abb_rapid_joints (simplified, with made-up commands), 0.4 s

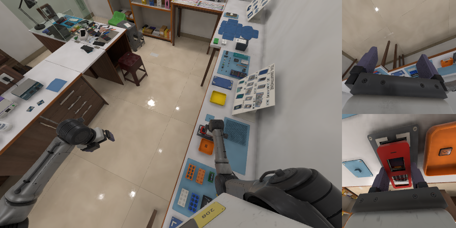R joints -6 -2 31 97 0 -87 110, 315 -414 44, 5 -6 -100, -63 77 -8, 51. L joints 56 43 -65 108 67 -98 58, 488 209 328, 0 0 -100, 0 -100 0, 94. Torso joints 563. Base. Camera 215 -30 889, 39 -21 -89, -48 -88 0
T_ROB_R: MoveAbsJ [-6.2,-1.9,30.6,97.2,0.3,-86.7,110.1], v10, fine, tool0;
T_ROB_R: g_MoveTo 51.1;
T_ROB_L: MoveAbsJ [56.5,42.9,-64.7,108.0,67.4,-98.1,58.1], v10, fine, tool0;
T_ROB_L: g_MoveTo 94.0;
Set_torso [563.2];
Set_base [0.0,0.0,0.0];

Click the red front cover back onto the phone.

T_ROB_R: MoveAbsJ [-5.7,-1.8,30.5,94.2,-0.4,-84.3,110.3], v40, fine, tool0;
T_ROB_R: g_MoveTo 44.8;
